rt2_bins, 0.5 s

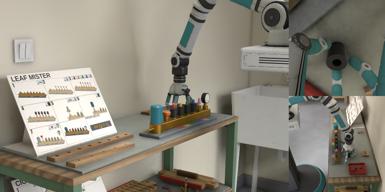R 555 -255 38, 0 0 -100, 98 -19 0, 41, tips 0 -28 147, 108 -35 134, 17 23 146, -17 23 146, -112 -36 130. Camera -163 1670 441, 42 -89 -16, -90 -43 1

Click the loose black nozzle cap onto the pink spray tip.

0 128 128 128 128 128 128 233 128 141 123 127 128 129 122 119 124 134 119 124 129 129 130
